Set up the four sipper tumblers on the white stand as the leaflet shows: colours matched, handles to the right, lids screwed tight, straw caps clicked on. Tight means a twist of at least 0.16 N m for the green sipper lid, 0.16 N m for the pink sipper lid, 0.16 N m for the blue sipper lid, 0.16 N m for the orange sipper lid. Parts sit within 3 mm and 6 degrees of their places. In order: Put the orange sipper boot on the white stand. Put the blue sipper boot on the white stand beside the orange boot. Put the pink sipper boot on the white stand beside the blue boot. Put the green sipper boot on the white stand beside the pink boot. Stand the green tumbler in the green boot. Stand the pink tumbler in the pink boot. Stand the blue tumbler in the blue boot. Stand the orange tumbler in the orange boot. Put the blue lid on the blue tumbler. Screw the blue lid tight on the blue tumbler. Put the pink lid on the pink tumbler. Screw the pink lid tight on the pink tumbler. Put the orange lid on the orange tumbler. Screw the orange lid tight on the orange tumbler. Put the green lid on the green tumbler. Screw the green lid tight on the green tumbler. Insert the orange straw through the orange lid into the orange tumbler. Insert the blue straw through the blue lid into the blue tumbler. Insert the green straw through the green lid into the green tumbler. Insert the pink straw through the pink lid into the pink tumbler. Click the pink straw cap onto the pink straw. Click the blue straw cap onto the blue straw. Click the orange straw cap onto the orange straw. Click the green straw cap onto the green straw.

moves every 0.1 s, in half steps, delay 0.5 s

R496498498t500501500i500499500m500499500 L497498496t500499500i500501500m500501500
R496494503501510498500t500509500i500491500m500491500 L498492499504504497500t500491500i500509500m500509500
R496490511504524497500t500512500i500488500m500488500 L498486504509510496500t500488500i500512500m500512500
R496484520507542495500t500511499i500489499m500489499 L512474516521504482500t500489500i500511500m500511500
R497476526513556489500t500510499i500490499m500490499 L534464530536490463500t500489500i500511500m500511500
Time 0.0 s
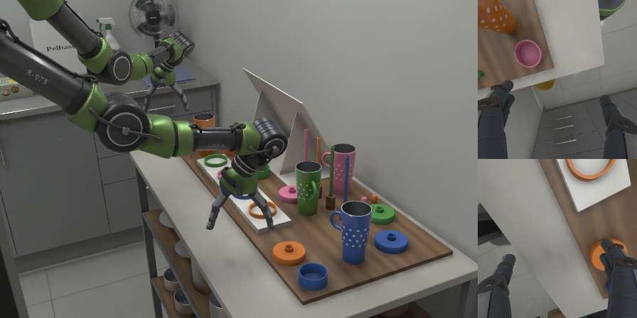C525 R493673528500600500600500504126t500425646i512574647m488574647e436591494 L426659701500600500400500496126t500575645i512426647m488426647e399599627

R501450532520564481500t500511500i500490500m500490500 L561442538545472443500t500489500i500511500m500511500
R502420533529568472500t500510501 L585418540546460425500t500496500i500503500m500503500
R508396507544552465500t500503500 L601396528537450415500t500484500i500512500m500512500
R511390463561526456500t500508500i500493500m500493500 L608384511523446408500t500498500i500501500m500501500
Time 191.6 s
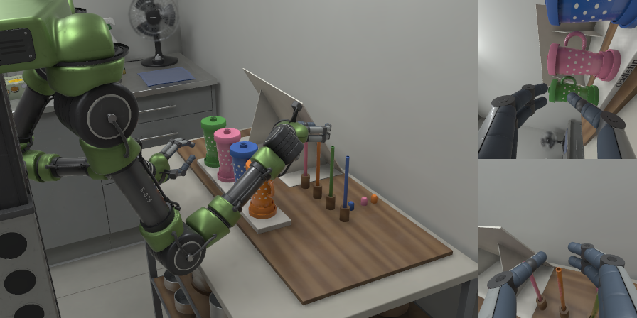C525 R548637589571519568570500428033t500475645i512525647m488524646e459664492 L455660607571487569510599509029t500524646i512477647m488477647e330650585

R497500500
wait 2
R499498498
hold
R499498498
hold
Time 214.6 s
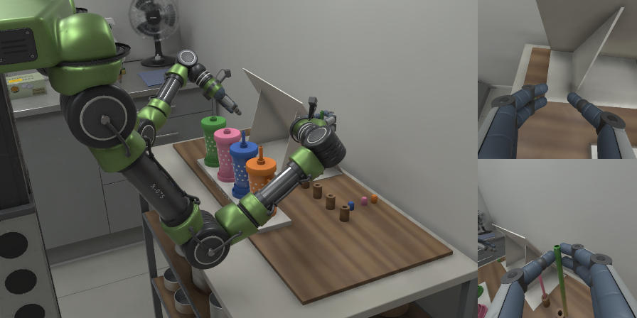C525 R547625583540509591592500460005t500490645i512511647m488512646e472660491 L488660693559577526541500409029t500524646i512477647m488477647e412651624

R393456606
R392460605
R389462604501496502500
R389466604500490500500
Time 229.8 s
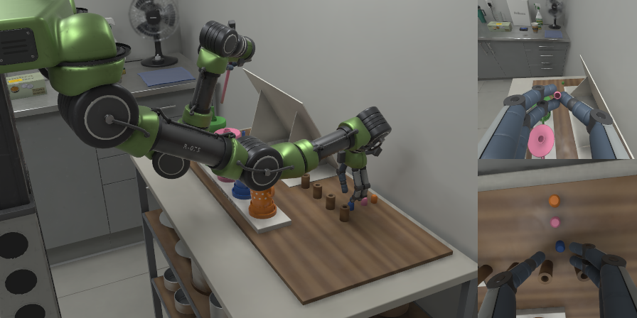C525 R569680573500600500541500409036t500473646i512526647m488526646e502625513 L489601630479553582597500525000t500510646i512490646m488497645e446649577

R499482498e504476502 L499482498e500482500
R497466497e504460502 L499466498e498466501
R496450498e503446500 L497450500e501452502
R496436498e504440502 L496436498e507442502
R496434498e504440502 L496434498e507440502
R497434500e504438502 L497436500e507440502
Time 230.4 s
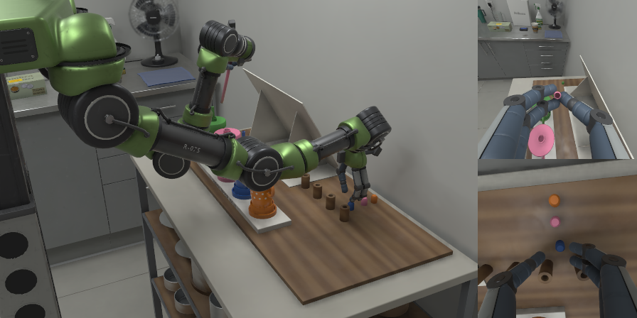C525 R569679573500600500541500409036t500473646i512526647m488526646e502625513 L489601630479553582597500525000t500510646i512490646m488497645e447649577

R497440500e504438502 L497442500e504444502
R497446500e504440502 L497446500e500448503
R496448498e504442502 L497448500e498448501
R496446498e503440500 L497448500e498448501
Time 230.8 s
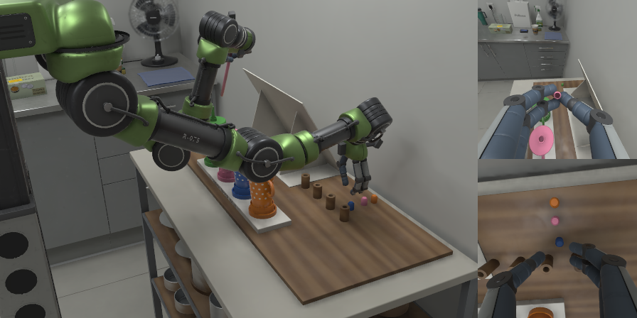C525 R569672573500600500541500409036t500473646i512526647m488526646e502619513 L489594630479553582597500525000t500510646i512490646m488497645e447642577

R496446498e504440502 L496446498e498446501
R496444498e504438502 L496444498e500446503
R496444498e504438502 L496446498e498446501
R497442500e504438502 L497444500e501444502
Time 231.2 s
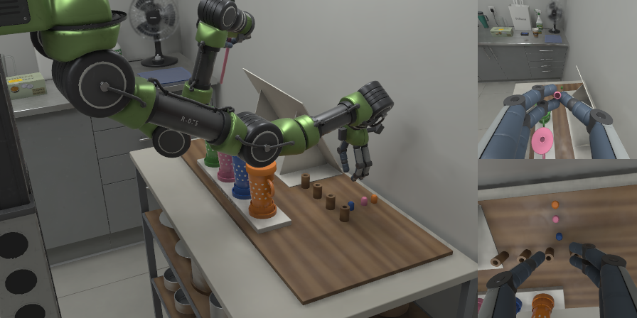C525 R569662573500600500541500409036t500473646i512526647m488526646e502610513 L489583630479553582597500525000t500510646i512490646m488497645e448632577

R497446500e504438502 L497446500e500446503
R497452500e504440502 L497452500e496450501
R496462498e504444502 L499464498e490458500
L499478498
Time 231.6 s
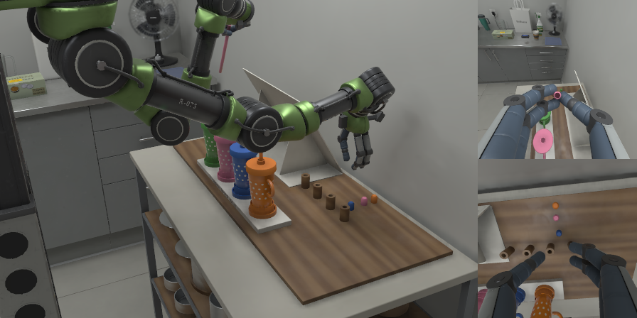C525 R569654573500600500541500409036t500473646i512526647m488526646e502601513 L489575630479553582597500525000t500510646i512490646m488497645e448623577

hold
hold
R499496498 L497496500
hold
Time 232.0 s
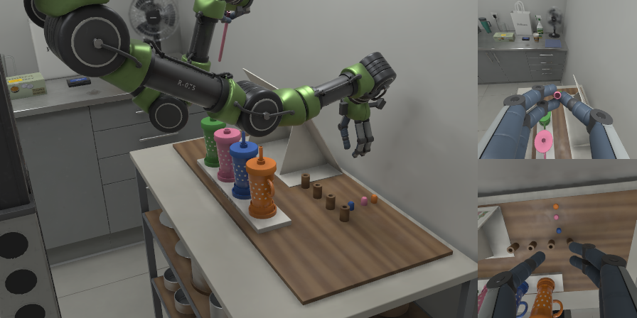C525 R569645573500600500541500409036t500473646i512526647m488526646e502592513 L489566630479553582597500525000t500510646i512490646m488497645e448615577

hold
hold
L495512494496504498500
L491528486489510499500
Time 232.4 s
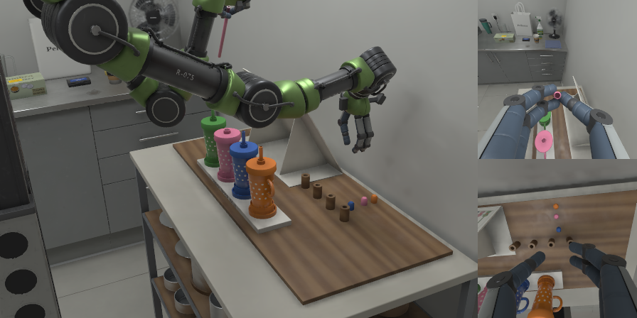C525 R569642573500600500541500409036t500473646i512526647m488526646e501588513 L489564630479553582597500525000t500510646i512490646m488497645e447612577

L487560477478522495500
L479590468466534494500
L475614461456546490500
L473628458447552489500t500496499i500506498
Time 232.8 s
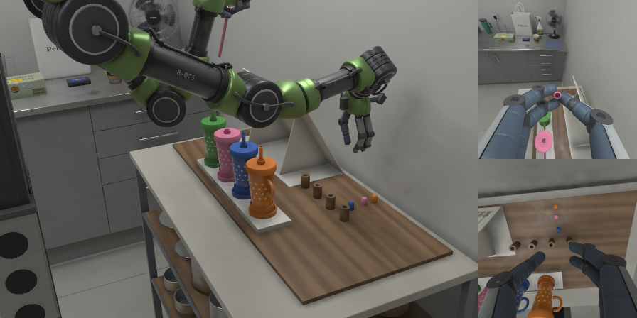C525 R569642573500600500541500409036t500473646i512526647m488526646e502588513 L489563630479553582597500525000t500510646i512490646m488497645e447612577

L473628458446552490500t500495498i500507497m500501499
L475622463447546495500t500494498m500502499
L481598471459534497500t500493497i500508497m500503499
L489570480470524499500i500509496m500503499
